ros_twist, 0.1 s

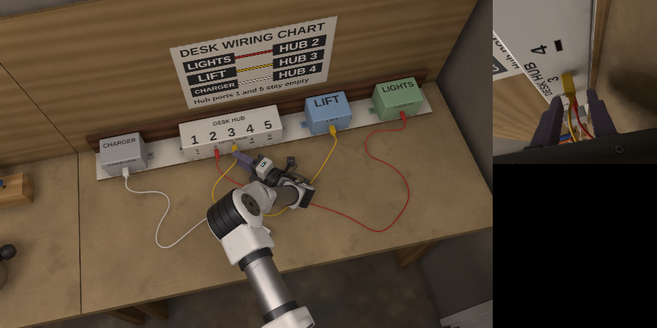R 888 -51 47, 84 51 -16, -14 -8 -99, 31. Base. Camera 299 71 1180, 44 -11 -89, -35 -93 -6

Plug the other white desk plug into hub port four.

twist: {linear: {x: -0.020, y: -0.055, z: 0.001}, angular: {x: 0.00, y: 0.00, z: 0.00}}
gripper: {position: 0.031}
cmd_vel: {linear: {x: 0.000, y: 0.000}, angular: {z: 0.00}}
